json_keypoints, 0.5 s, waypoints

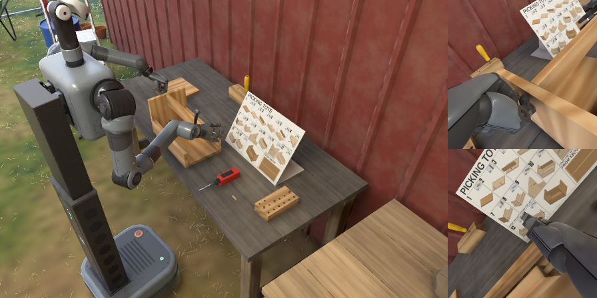R 538 -87 974, 50 81 -31, 59 -57 -56, 28, tips 58 103 74, 33 143 96, 6 153 102, -22 145 97. L 553 279 969, -14 -21 -97, -83 55 0, 0, tips 37 -63 101, 25 -44 64, 6 -40 65, -13 -37 59. Base. Camera -360 -1198 2048, 51 55 -66, 72 -69 -1
{"right": {"points": [478.5, -184.1, 1011.1, 523.6, -72.7, 987.9, 552.2, -100.5, 960.7], "thumb": [58.3, 103.0, 73.6], "index": [33.4, 143.0, 96.1], "middle": [5.6, 152.7, 101.6], "ring": [-21.9, 144.5, 96.9]}, "left": {"points": [570.2, 303.9, 1084.8, 544.9, 284.6, 968.7, 561.6, 273.5, 968.6], "thumb": [37.4, -62.8, 101.5], "index": [24.9, -44.0, 63.7], "middle": [5.6, -39.9, 64.9], "ring": [-13.0, -37.4, 59.3]}, "base": [0.0, 0.0, 0.000]}

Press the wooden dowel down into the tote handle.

{"right": {"points": [481.7, -164.4, 1010.8, 526.7, -52.9, 987.5, 555.4, -80.7, 960.3], "index": [33.1, 142.2, 96.8], "middle": [5.6, 152.2, 101.8], "ring": [-21.7, 144.5, 97.0]}, "left": {"points": [568.8, 294.6, 1084.3, 542.9, 274.7, 968.4, 559.6, 263.6, 968.3], "thumb": [36.5, -64.9, 101.8], "index": [24.9, -43.7, 63.7], "middle": [5.6, -39.9, 64.8], "ring": [-13.2, -37.5, 60.0]}}
